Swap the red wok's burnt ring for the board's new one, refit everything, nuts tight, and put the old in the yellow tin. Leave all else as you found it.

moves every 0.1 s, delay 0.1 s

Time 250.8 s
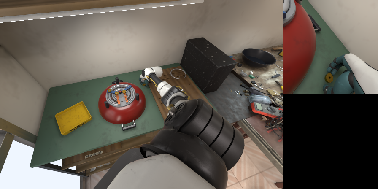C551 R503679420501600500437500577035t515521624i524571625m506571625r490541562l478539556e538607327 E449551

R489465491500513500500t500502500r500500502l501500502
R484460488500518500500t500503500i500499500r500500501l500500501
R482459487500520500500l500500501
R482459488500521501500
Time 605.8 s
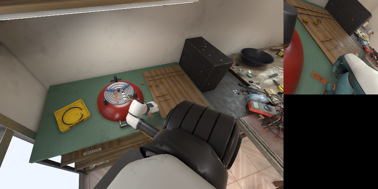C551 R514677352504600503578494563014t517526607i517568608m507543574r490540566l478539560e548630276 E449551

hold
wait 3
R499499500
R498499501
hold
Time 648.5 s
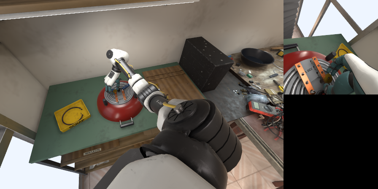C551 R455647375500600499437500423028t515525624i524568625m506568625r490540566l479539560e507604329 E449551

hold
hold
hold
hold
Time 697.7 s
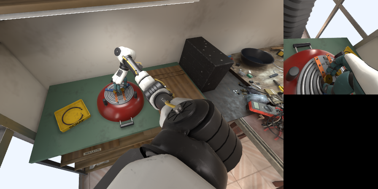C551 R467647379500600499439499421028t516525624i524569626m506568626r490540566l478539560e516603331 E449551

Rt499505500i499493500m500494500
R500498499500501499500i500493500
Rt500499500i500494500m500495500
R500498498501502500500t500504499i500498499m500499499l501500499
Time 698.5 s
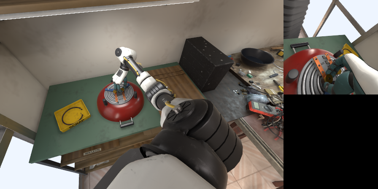C551 R467647379501600500430500429017t515530624i524562625m506563625r490540563l479539557e520604330 E449551

R500498498501545500500t502511498m500494498r500500497l500500498
R500498498501552501500t501509498i499495499m500496499r500500497l500500498
R500498498500552501500t501511497i499494498m500494498r500500497l500500498
R500498499500551501500t501512497r500501497l500501498
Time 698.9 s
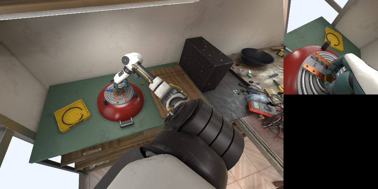C551 R467647379501600500401501487017t515530624i524561625m507563625r491540559l479539554e541609325 E449551

R499498499500551500500t502513496i499494498m499492497l500501498
R499498499501552500500l500501498
R500498499501553500500r499501499
R500498499501554500500r499501499l500501499
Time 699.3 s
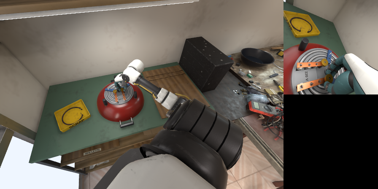C551 R467647379500600500417500556016t515531624i524561625m506563625r490541557l479541552e545616314 E449551

R500498499500555500500
R500498499500556500500
R500498499500556499500t501512497r500502499
R500498499500557499500t501510497m500493497
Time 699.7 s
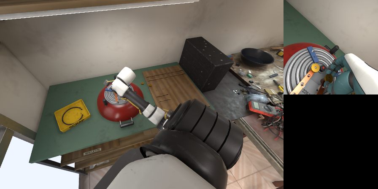C551 R467647379499600500479500598016t515531624i524562625m506563625r490542556l478541551e525627301 E449551

R501498499500556499500t501511497
R501498499500556499500t501512497m500492497
R501498498500555499500
R501498498500551499500t500508498i499496499m500495498
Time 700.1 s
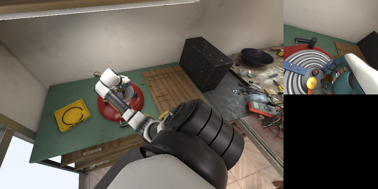C551 R467647380499600500554501584017t516530624i524561625m506563625r490543556l478542551e504625300 E449551

R501498498500543499500
R501498498500530499500
hold
Rt500510498i499495499m499494498
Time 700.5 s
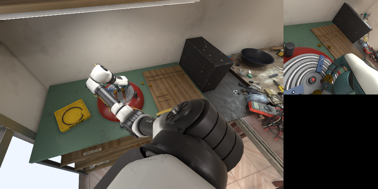C551 R467647379500600501585500553017t516530624i524562625m507563625r490543556l478542551e494619304 E449551

R501498498500500500500t500512497i499494499
Rt501513496i499494498m500493497
Rm500493497
Rt500510497i499495498m500495498
R500497498500495501500t500503500i499498500m499498500
R500496498500488501500t500499500i500501500m500501500
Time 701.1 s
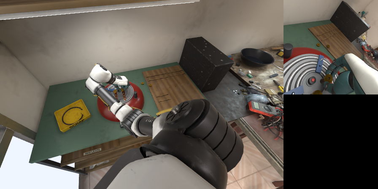C551 R467647379500600501585499553017t516530624i524561625m506562625r490543556l478542551e494619304 E449551

R501496498499471500500t500497500i500503500m500503500
R501496498500455500500t499495500i500505500m500505500
R500496498500446500500m500504500
R500496499500443500500t500498500i500502500
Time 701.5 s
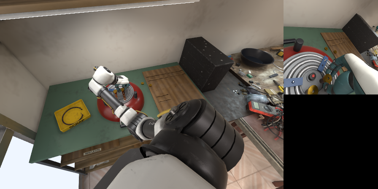C551 R467647379500600500553500585026t516526625i524566626m506567626r490543556l478542551e506625299 E449551

R500496500500443500500i500502500r500498503l500499501
R500496500501443501500t500501500r500499503l501498505
R499497499500443501500r500498506l500499504
R499498498500443501500t499500500r500499504l500499503
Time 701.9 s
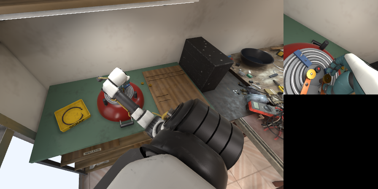C551 R467646380500600500476500597028t516525625i524568626m506568625r490542559l478540554e528626304 E449551

R499498498500444501500t499500500m500501500l500500502
R499498498499445501500r500500502
R499498499499448501500i499500500r500500502l501500502
R500499500499450501500r500500502
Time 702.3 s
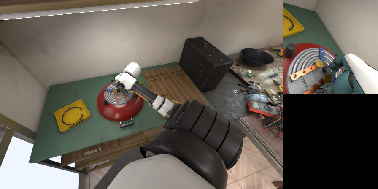C551 R466646379501600500415501552028t515525625i524569626m506569625r490541563l478540557e546614317 E449551

R500499500499450501500r500500502l500500502
R499499500499451501500
R499499500500450501500r500499501l500500501
R499500499500448500500r500499501
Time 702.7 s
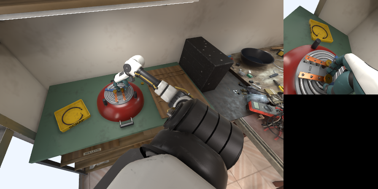C551 R467646379501600500401500486029t515525625i523569626m506569625r490541565l478540559e539608326 E449551

R499500499500448500500
R499500498499455500500
R500500498500466500500
R500499498500481500500
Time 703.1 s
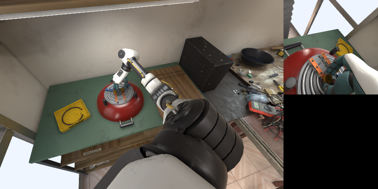C551 R467647379500600499431499428029t515525625i523569626m506569625r490540566l478539559e519604331 E449551

hold
hold
hold
Rt500503500i500497500m500497500
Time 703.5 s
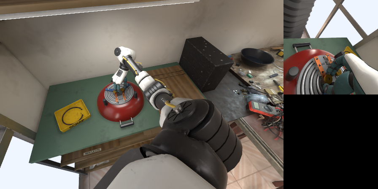C551 R467647379500600500439499421029t515525625i523569626m506569625r490540566l478539559e516603331 E449551

R500498499t500506500i500494500m500495500
R500498499500501499500i500494500m500495500
Rt500501500i500494500m500495500
R500498498500502500500t500503499i500498499m500499499
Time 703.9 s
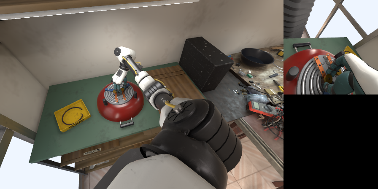C551 R467647379500600499438500421020t515529625i523564626m506564625r490540566l478539559e516603331 E449551

R500498498501503500500t501509497i500496498m500498498r500500499l501500499
R501498498501508500500t501515496i499495498m500496498r500500497l501500497
R500498498500515500500t502515496i499493498m500495498
R501498498500531500500r500500497l501500497
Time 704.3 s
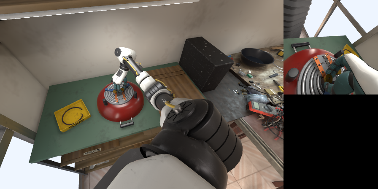C551 R467647379501600500432500427017t514530624i524562625m506562624r490540564l479539557e520605330 E449551

R500498498500545500500t503512497i499494498m500496499r500500497
R501498498501552501500t502510497m500497499r500500497l500500498
R500498498501552501500t503512496m500496498r500500497l500500498
R500498498500551501500t503514496i499493498m500495498r500501497l500500498
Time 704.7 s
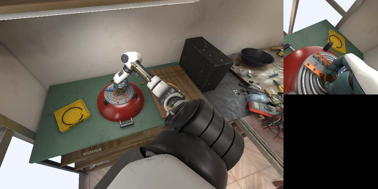C551 R467647379501600500402501479017t514531624i524563625m506563625r490540560l479540554e541609325 E449551

R499498498500550501500l500501498
R499498498500551500500t504513497r500501498
R499498498501552500500i498492498m499494498l500501499
R499498498501554500500
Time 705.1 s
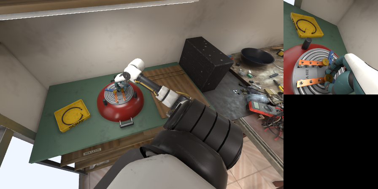C551 R467647379500600499412501547017t514531624i524563625m506563625r490541558l479541552e545616314 E449551

R499498498501555500500r499501499l500501499
R499498499500556499500
R500499499500556499500
R500498499500557499500r500502499
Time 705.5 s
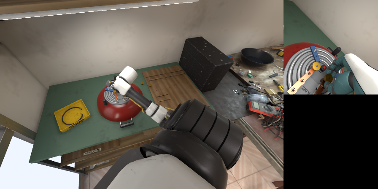C551 R467647379499600499469500595017t515531624i523563626m506562625r490541557l478542551e526627302 E449551

R500498499500557498500
R499498499500557498500
R499498499500556498500
R500498498500552499500
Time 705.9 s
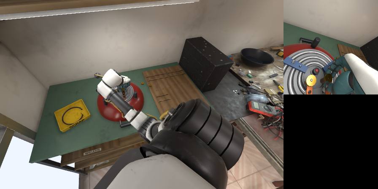C551 R467648380499600500545501589016t515531624i523563626m506562624r490543556l478542551e504625300 E449551

R500498498500543499500
R500498498500530499500
R500498498500515499500t502509497i499494498m501498499
hold
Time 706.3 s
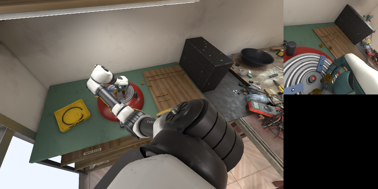C551 R467648379499600501584500554016t515531624i523563626m506561624r490543556l478542551e495619304 E449551

hold
hold
R500497499500496500500t502507499i499495499
R500496499500489500500t500502500i500498500m500499500
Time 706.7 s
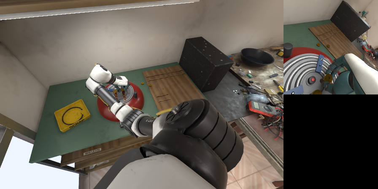C551 R467647379500600500584500554017t516530624i523563626m507562624r490543556l478542551e494619304 E449551

R500495499500472500500t500499500i500501500m500501500
R500495499500455500500t500497500i500503500m500503500
R500496498500445500500t500496500i500504500m500504500
R501496498500443500500i500503500
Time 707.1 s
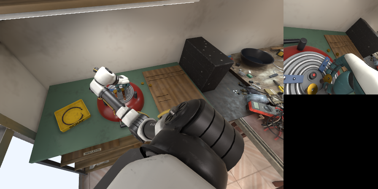C551 R467647379500600500544500590024t516527625i524566626m507565625r490543556l478542551e506625299 E449551

R501496499500444500500t500499500i500502500m500502500r500499502l500499501
R500496499500443500500r500498504l501498503
R499497499500443500500m500501501r500497505l501498505
R499498499500443501500t499500500r500499506
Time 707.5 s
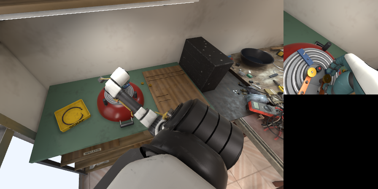C551 R467646380501600500467500594027t516526625i524568626m507567625r490541560l479540554e528626304 E449551

R500498499500444501500m500501500
R500498498499445501500r500501503l500500502
R500499499499448500500r500500502
R500500500499449500500r500500502l500500502
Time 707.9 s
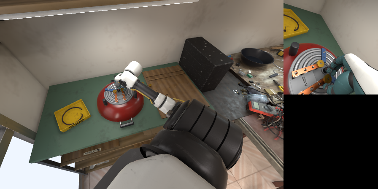C551 R466646379501600500411501545027t515526625i524568626m507568625r490541564l478539557e546614317 E449551

R500500500499451501500l500500502
R500500500499451501500
R500500500499450500500
R499500500499448500500
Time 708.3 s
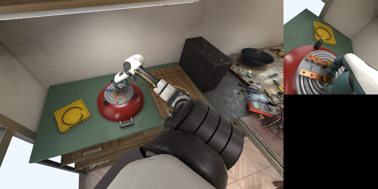C551 R467647379501600500403501477027t515526625i524568626m507568625r490541566l478539559e539608326 E449551

R499500499500449500500
R499500498500455500500
R500500498500465500500r500499500
R500499498500481500500
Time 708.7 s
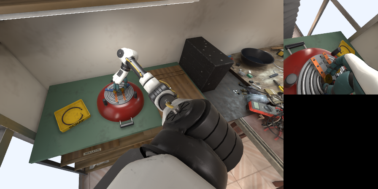C551 R467647379500600500434500425027t515526625i524568626m507568625r490541566l478539559e518604331 E449551

R501498498
hold
hold
Rt500503500i500496499m500498500
